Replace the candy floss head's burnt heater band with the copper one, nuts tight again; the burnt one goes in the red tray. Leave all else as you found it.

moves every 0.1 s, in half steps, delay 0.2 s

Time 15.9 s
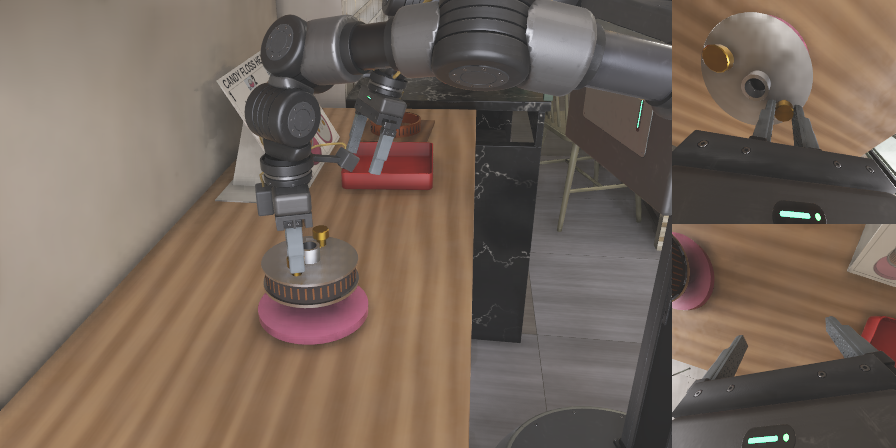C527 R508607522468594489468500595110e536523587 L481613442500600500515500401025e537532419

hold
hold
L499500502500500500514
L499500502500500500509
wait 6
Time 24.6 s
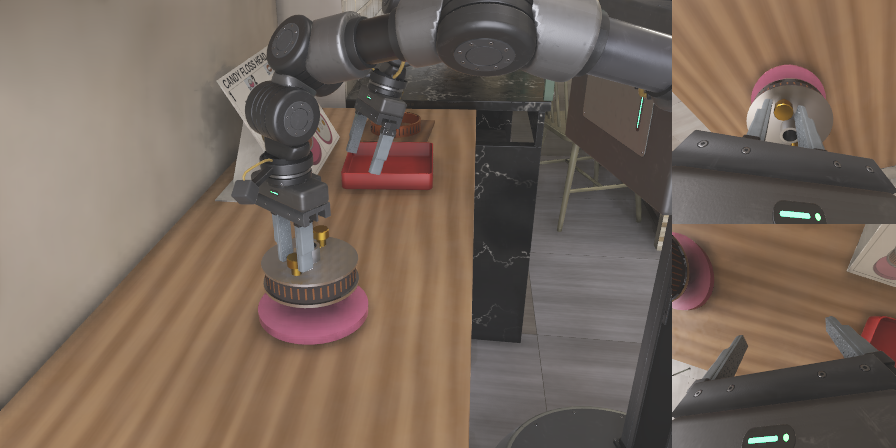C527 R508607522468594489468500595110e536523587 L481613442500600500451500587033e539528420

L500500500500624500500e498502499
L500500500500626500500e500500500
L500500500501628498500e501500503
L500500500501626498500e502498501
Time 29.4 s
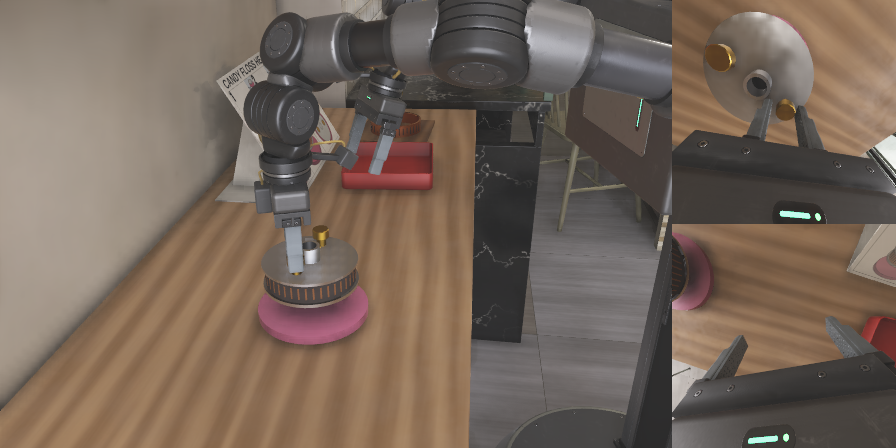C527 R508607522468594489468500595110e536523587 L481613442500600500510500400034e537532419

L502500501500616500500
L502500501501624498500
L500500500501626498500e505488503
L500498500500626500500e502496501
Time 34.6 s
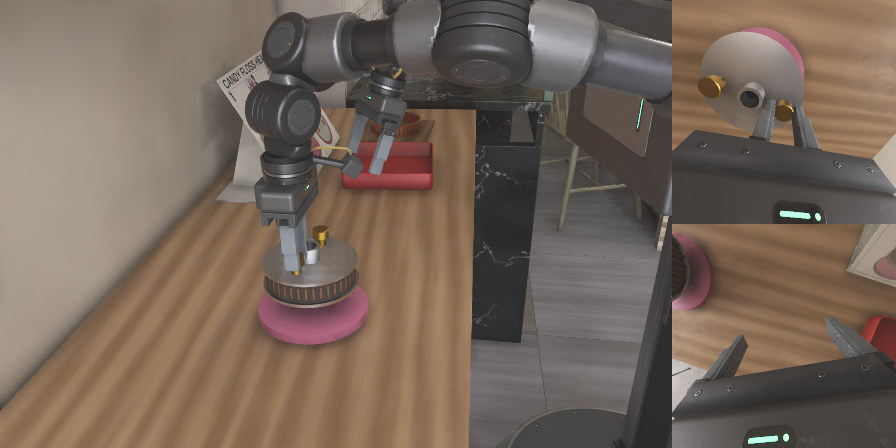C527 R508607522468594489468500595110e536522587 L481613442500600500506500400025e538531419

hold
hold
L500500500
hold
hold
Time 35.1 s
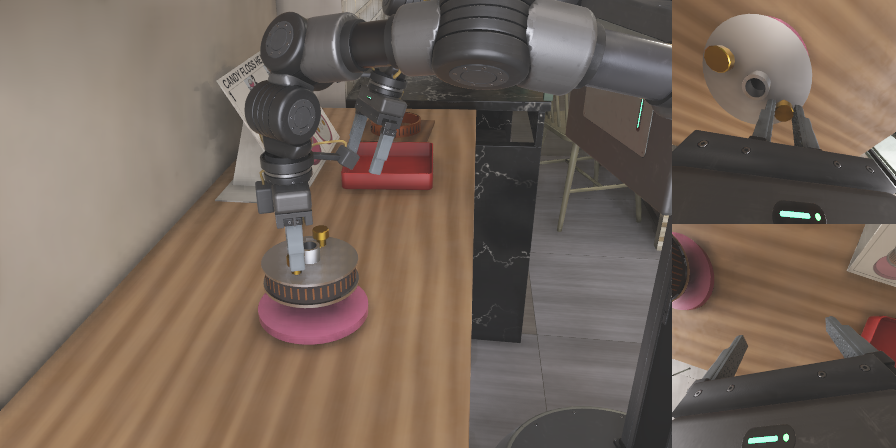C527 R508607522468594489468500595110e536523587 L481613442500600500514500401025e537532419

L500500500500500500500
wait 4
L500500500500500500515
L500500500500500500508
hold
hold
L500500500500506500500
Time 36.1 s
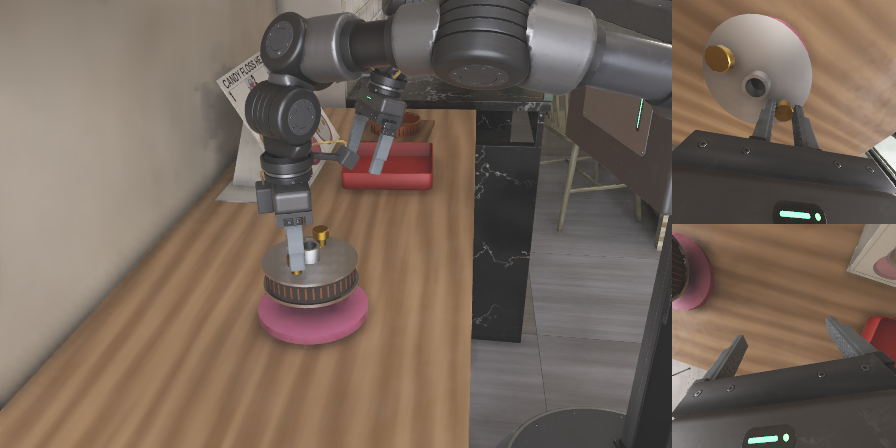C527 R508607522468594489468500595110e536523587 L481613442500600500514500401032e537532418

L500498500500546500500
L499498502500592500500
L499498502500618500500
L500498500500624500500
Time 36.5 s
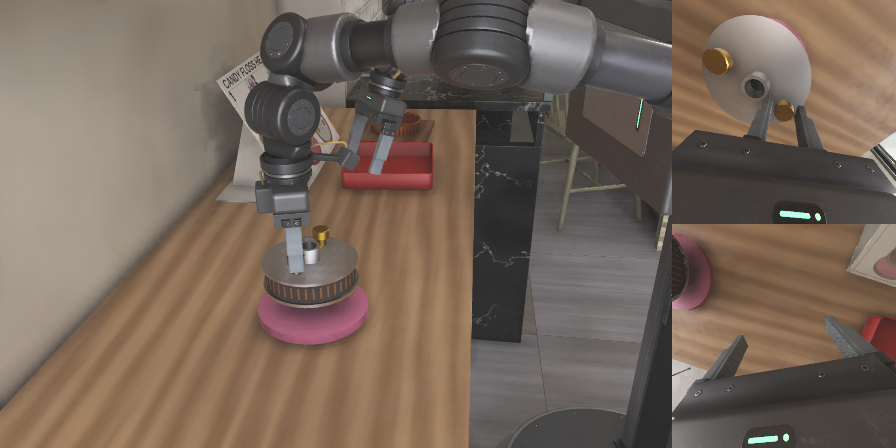C527 R508607522468594489468500595110e536523587 L481612442500600500493500400033e538530419

L501498498500624500500e503486502
L500498500500624500500e502494501
L500500500500626500500e500500500
R500500500 L500502500500626500500
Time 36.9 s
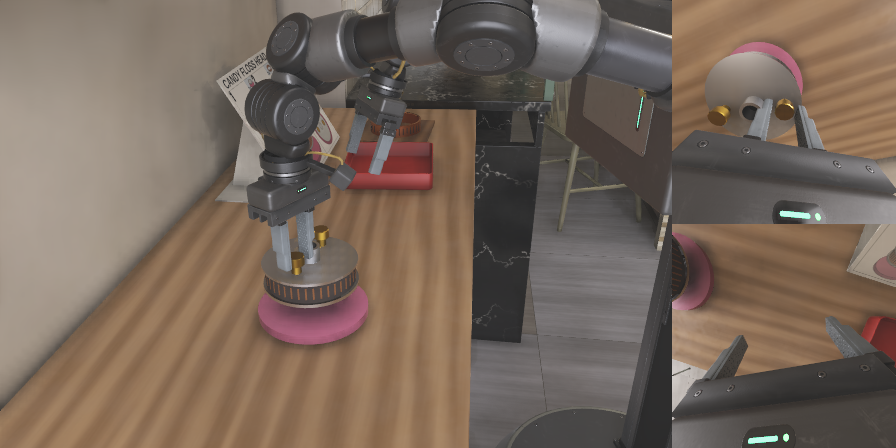C527 R508607522468594489468500595110e536522587 L481612442500600500419500442033e539527420

L500500500501624498500e500502500
L502498501501624498500e498506499
L500500500500626500500e499504497
L500500500500624500500e502498501
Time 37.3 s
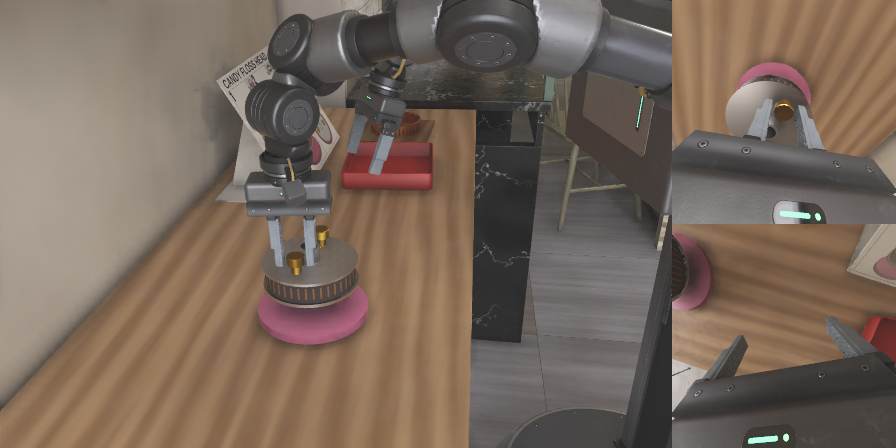C527 R508607522468594489468500595110e536522587 L481612442501600500404501528033e539528420

L500500500500624500500e501500498
L500500500502626501500e499500497
L500500500500626500500e500500500
L500500500500626500500e500500500
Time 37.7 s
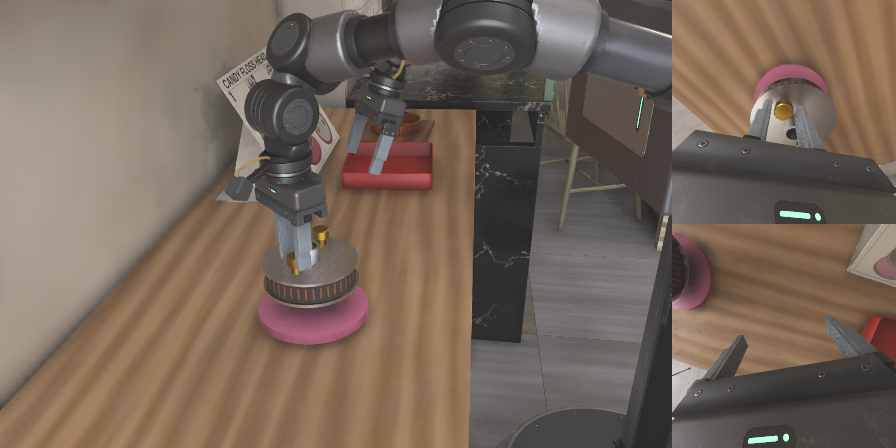C527 R508607522468594489468500595110e536523587 L481612442500600500461500592033e539528420

L500498500500624500500e500498500
L500500500501624498500e502498501
L500500500500624500500e500502500
L500500500500624500500e499504497
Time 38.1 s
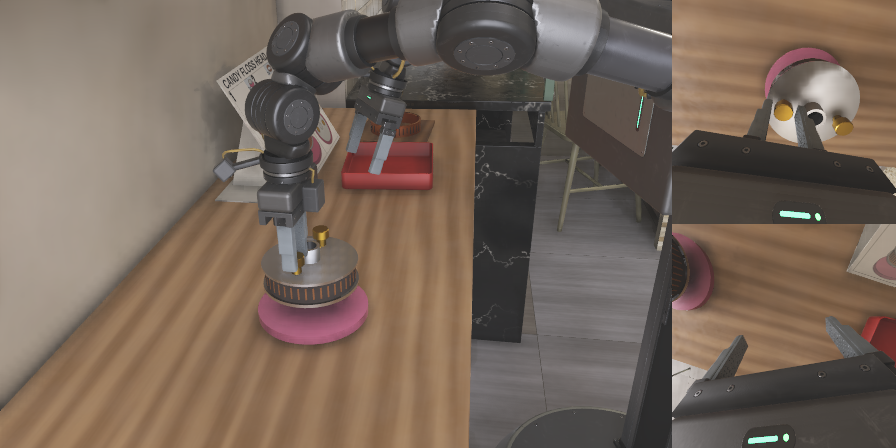C527 R508607522468594489468500595110e536522587 L481612442500600500548500587033e539527420

L501500498500624500500e499500497
L500500500501620498467e500502500
L502500501501580498500
L502500501500534500500
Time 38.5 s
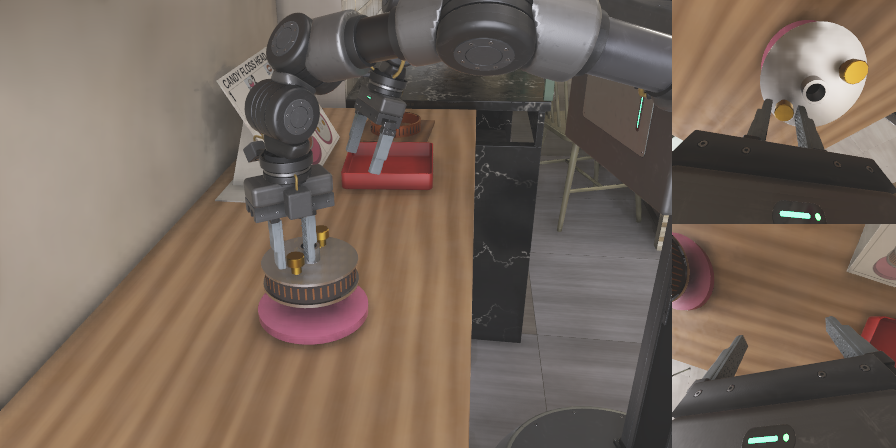C527 R508607522468594489468500595110e536522587 L481612442500600500600500508033e539528420

L500498500
L500498500500494500500
L500498500500454500500
L500498500500408500500
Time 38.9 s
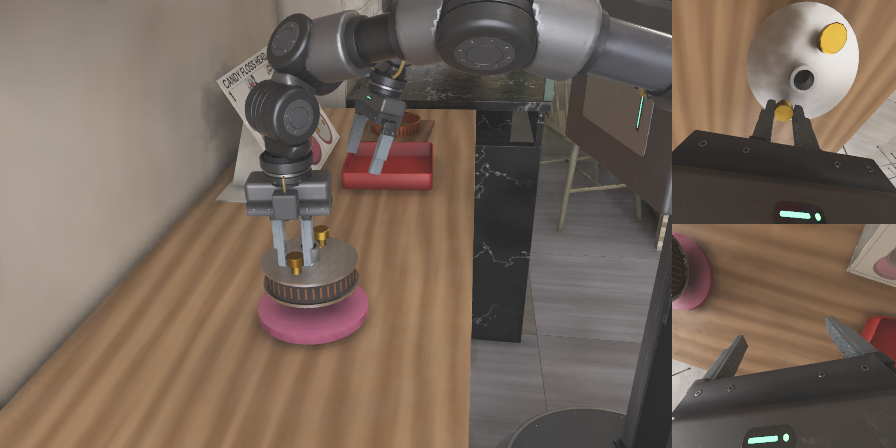C527 R508607522468594489468500595110e536523587 L481612442501600500600499494025e539528420

L500498500499382502500
L500498500499376502500e496514495
L500498500500374500500e500502500
L500498500500374500500e502496501
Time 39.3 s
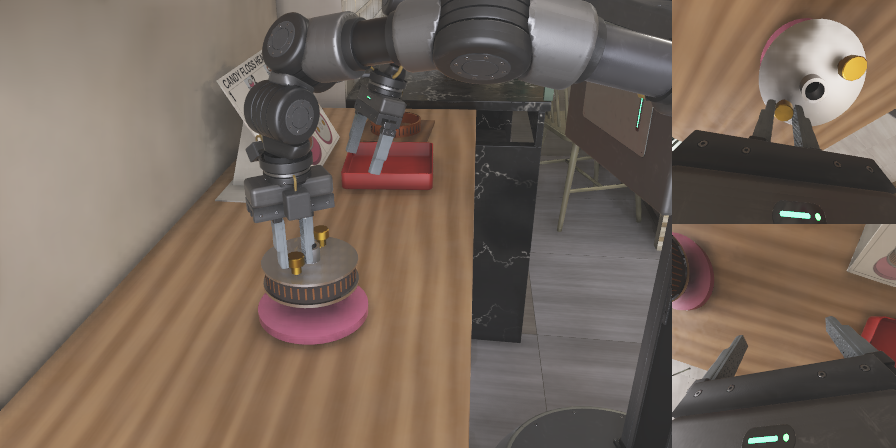C527 R507607522468594489468500595110e536522587 L481612442500600500584500554025e538531419

L500498500499378502500e500496500
L500498500498374499500e502498501
L500498500498374499500e501500503
L500498500497374501500e500504500
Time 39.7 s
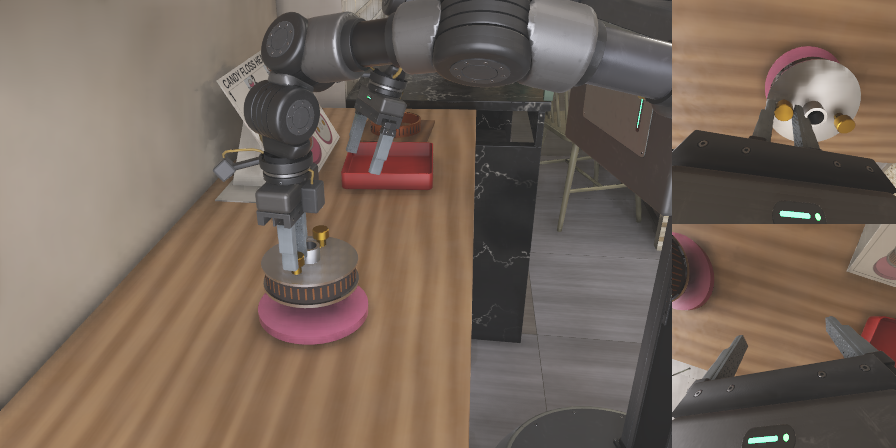C527 R507607522468594489468500595110e536522587 L481612442500600500511500599025e538531419

L502498501498374499500e500500504
L502498501498376499500e501500503
L502498501498374499500e500496507
L502498501498374499500e501496506
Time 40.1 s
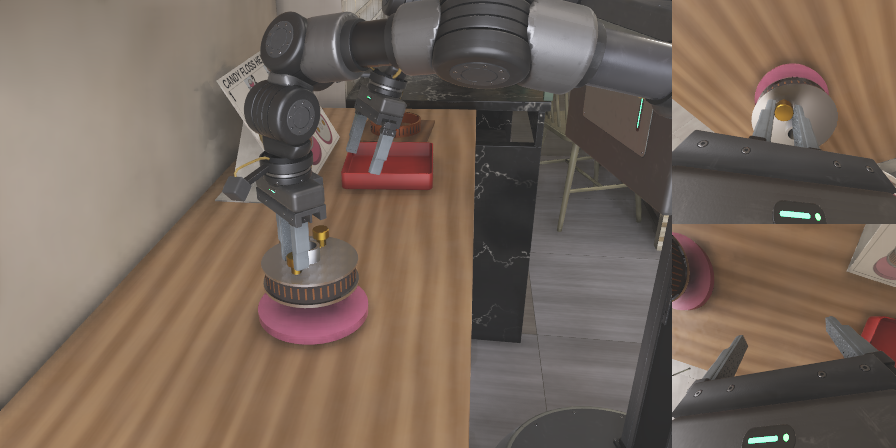C527 R508607522468594489468500595110e536523587 L481612442500600500429500570025e538531418

L502498501498374499500e501496506
L499498502498376499500e501504503
L499496502500374500500e498504503
L499496502500374500500e500500504
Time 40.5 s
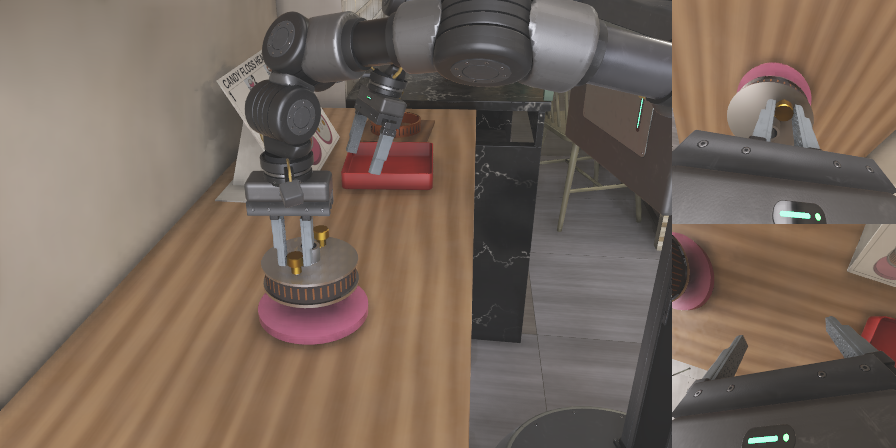C527 R508607522468594489468500595110e536522587 L481612442500600500401500488025e538531419

L499494502500374500500e500498504
L500496500500374500500e501494503
L500496500500374500500e502494501
L500496500500382500500
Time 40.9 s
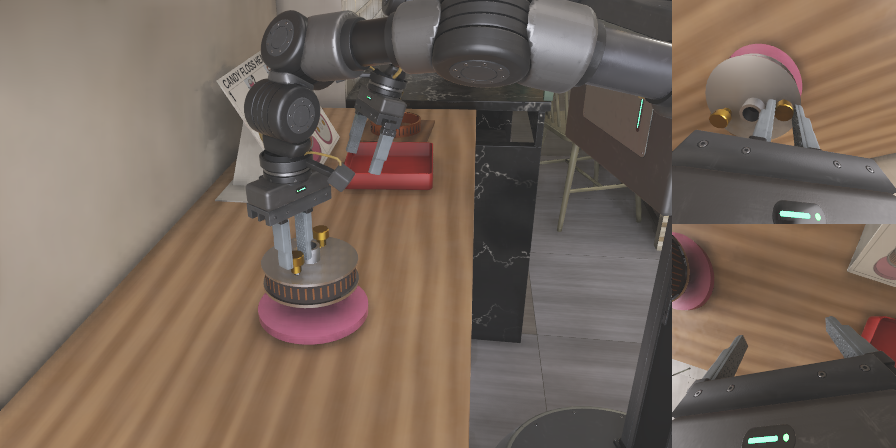C527 R508607522468594489468500595110e536522587 L481612442500600500448500415025e538531419

L500498500500420500500
L500500500500466500500e501500498
hold
hold
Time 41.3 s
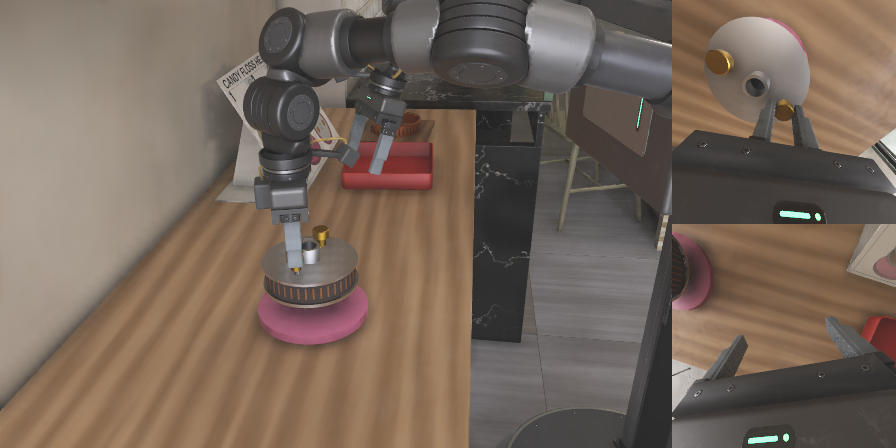C527 R508607522468594489468500595110e536523587 L481611442501600500514500401025e537532419

hold
L502474501500508500500
L508454503500522500500
L531466511500558500500e520452480
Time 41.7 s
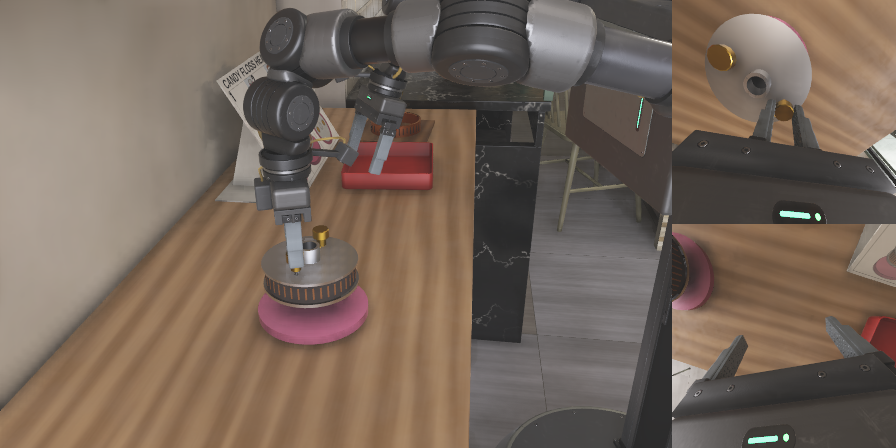C527 R507607522468594489468500595110e536523587 L481610442501600500512500401025e538530420

L557494518500590500500e523456457
L574512521500610500500e522464450
L579518525503618499500e521468459
L580522527501618498500e518472471
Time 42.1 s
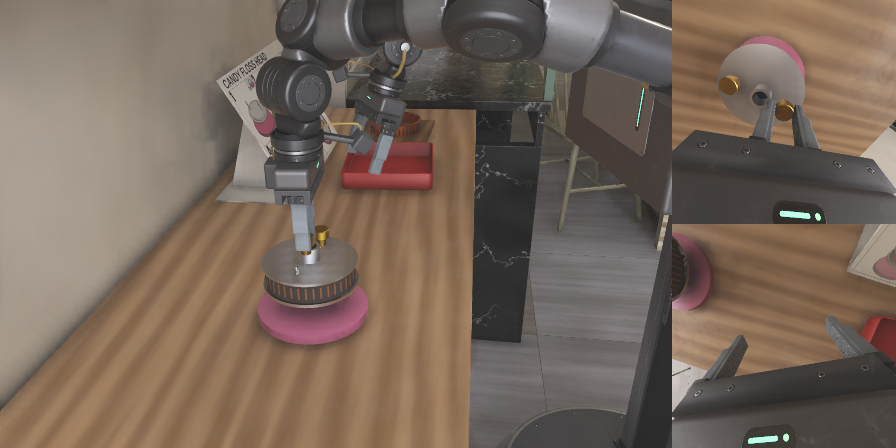C527 R508607522468594489468500595110e536523587 L491607445500600499456499410025e542521413

L579522532501618498500e515474484
L576524534501618498500e512478496
L570526535500618500500
L565528544500620500500
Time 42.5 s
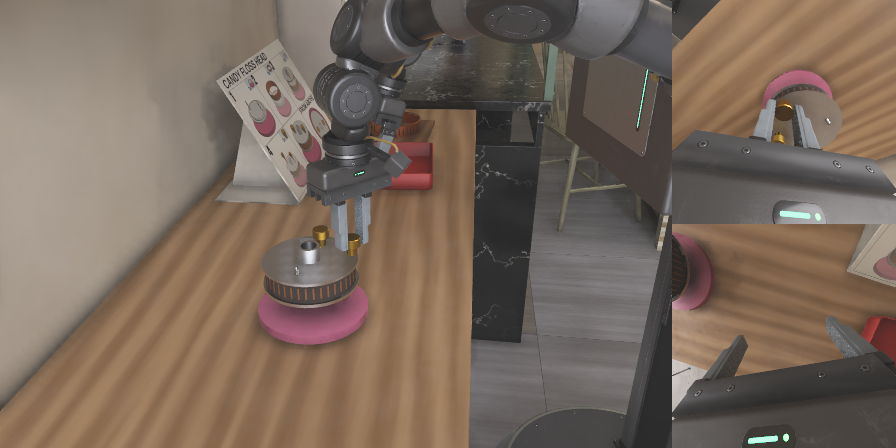C527 R508607522468594489468500595110e536523587 L505611451500600500407500463025e546516409

L556530550500620500500
L544536557501618498500e491498551
L532544561500618500500e487508561
L521552556500618500500e482524555
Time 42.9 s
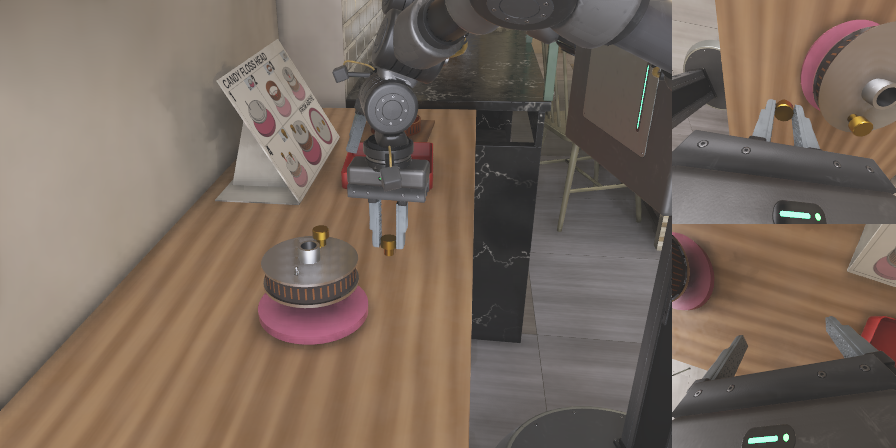C527 R508607522468594489468500595110e536522587 L517617460500600500411500546025e545515416

L514560545500618500500e475548539
L510558525500602500500e477548525
L504554512502582501500e480546509
L502544504502550501500e482546498
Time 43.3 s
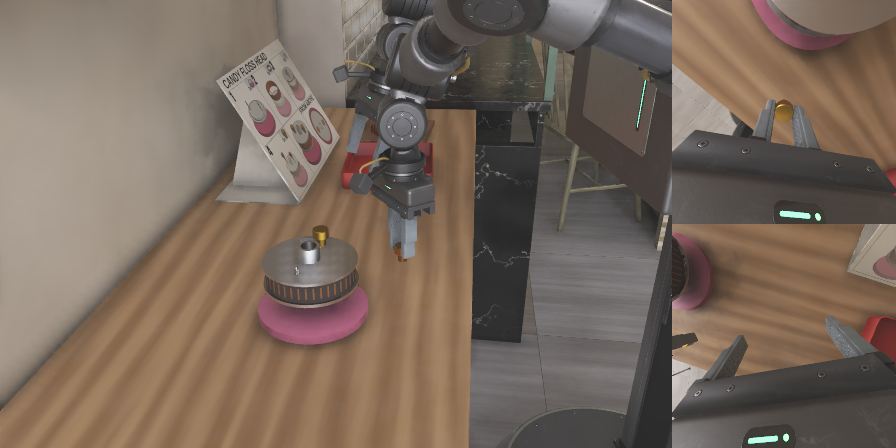C527 R508607522468594489468500595110e536523587 L522630471500600499482501598025e540522425

L502534501500522500515
L500518500500506500512
L500506500
hold
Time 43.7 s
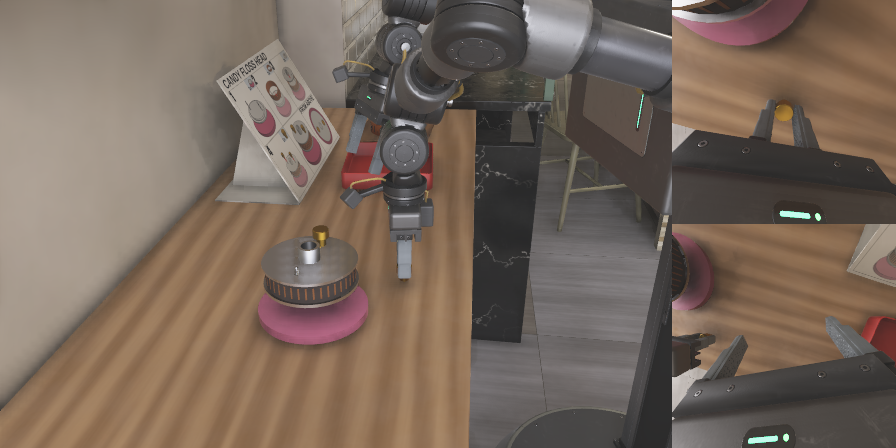C527 R507607522468594489468500595110e536522587 L522637471500600500506500600026e538529425

hold
hold
L500474500500502500500
L498448499500512500500
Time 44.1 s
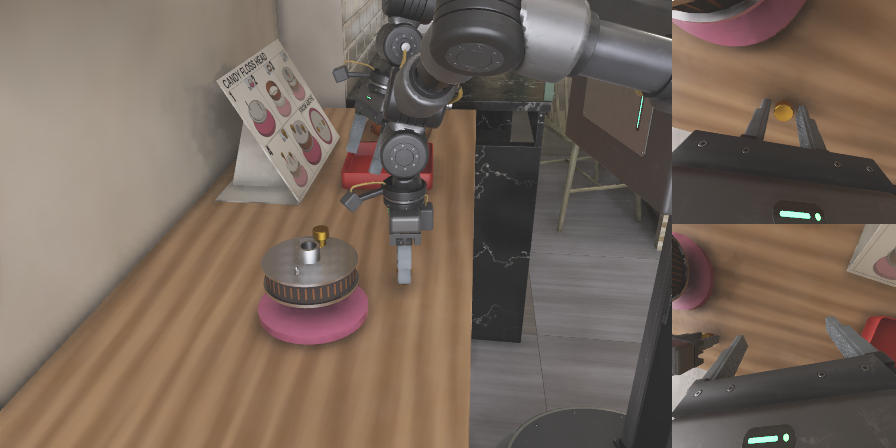C527 R508607522468594489468500595110e536522587 L522637471500600500506500600037e538529425

L494436498500540500500
L488438497500572500500
L473440494500594500500
L462446490500600500500e518462497
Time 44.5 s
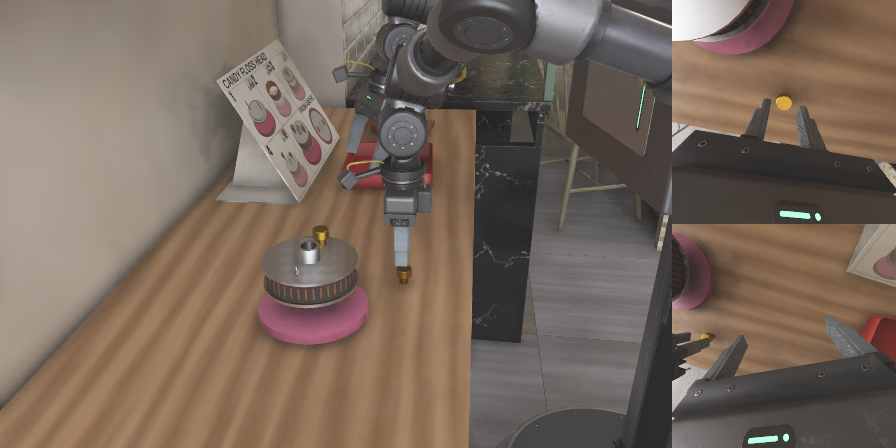C527 R508607522468594489468500595110e536522587 L521626471500600500533500595037e541520424

L451450488500602500500e513472501
L445454486500604500497e509484501
L439456487500604500507e504494505
L436458485500606500500e502498508
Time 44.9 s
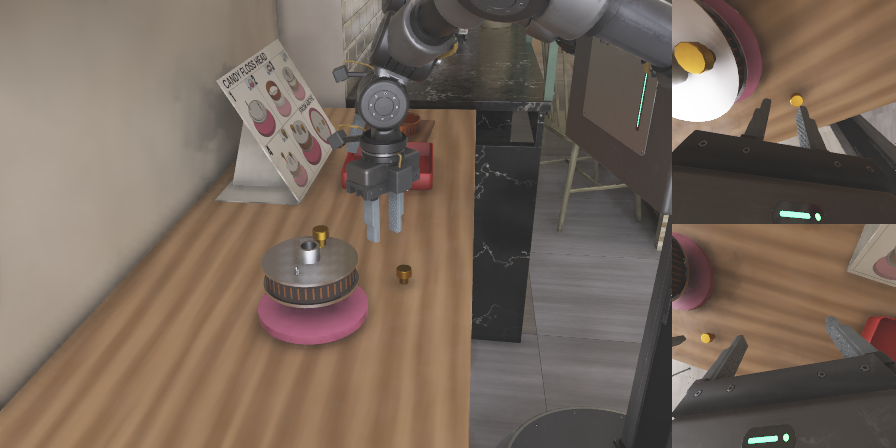C527 R508607522468594489468500595110e536522587 L510614468500600500591500541037e544514424

L434460484500604500500e499502513
L434464484499604502500e494508517
L438468486499602502500e493512522
L447474487500592500500
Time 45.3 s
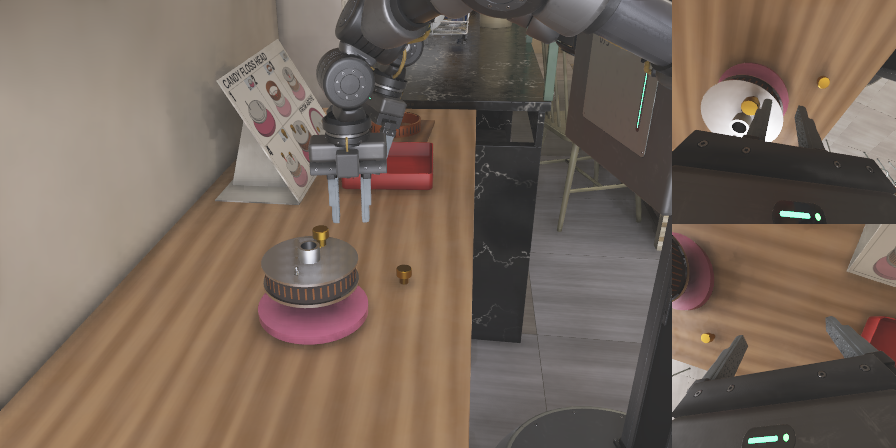C527 R508607522468594489468500595110e536522587 L498607465500600500597500477034e544514427

L463492491500568500500
L482508495499544502500
L494514498499520502500
hold
